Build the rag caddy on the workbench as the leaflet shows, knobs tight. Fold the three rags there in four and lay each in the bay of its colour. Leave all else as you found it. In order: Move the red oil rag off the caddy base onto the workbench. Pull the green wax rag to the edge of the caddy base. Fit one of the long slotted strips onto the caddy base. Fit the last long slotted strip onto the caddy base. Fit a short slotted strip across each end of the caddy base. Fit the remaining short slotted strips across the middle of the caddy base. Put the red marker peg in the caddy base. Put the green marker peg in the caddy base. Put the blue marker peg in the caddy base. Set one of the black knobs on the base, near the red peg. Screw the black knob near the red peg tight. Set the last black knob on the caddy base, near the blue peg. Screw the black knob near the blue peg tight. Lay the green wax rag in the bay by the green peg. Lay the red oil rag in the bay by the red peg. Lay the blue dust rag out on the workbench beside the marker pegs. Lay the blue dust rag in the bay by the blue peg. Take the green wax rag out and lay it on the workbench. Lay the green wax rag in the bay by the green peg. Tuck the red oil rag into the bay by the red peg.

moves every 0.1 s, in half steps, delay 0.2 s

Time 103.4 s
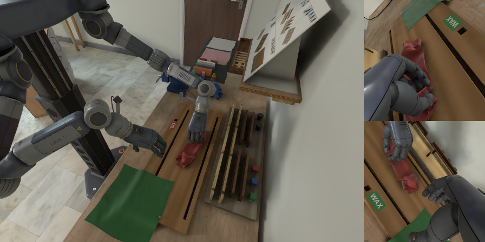C548 R471639343500600500600500509071t515504625i521590625m504590625r487590622l472592608e383607296 L515671382500600499534501594012t516463623i521438625m504433624r487437622l472435609e471614457

L498510509t500492497i500505498r500501500
Lm500502501
L499512507t500494498i499504499
Li499505499r500501500
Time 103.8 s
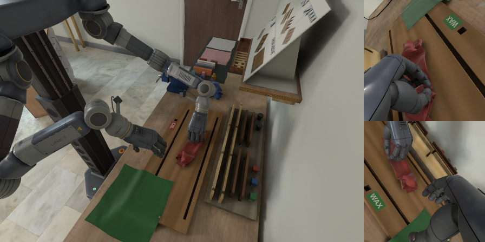C548 R471639343500600500600500509071t515504625i521590625m504590625r487590622l472592608e383607296 L515671382500600499534501594002t516455620i521441623m504436623r487438621l472437609e471614458

Lm500501501
Lt501493498i500506499m500501501r500501500l500501500
L499512507m500501501r500501500
Lm500502501
Lt501492497i500507498r500502500l500502500
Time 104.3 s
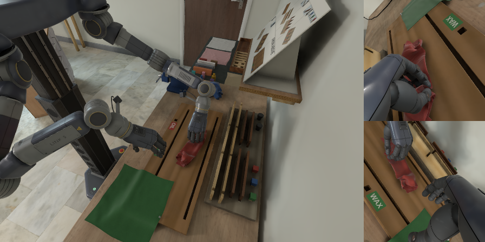C548 R471639343500600500600500509071t515504625i521590625m504590625r487590622l472592608e383607296 L515671382500600499534501594001t516455621i521441624m504438623r487440621l472438609e471614457

Lt501491497
Lm500502500
L496512507
Lt501491496i500508497m500502500r500501500
L498512506m500502500l501501500
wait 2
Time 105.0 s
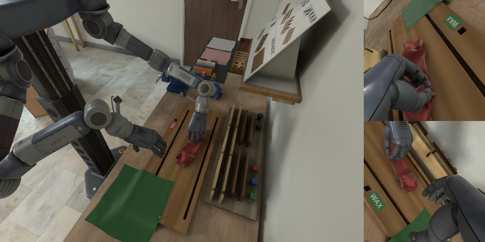C548 R471639343500600500600500509071t515504625i521590625m504590625r487590622l472592608e383607296 L515671382500600499534501594000t517455621i521441624m504439623r487442621l472440609e471614457

L495494506
L492476503503498500500
L490450496
L488432495501496499500
L486426495500496500500
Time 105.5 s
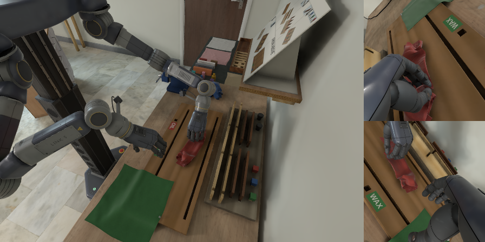C548 R471639343500600500600500509071t515504625i521590625m504590625r487590622l472592608e383607296 L514668382500600500533500594000t517455621i522441624m504439624r487442621l473441609e471613459

L486426495499496501500m500502500
L487428497497494503500e511480512
L489428498496494502500t500490496e511480515
L486428498493496502500r500501500e508484512
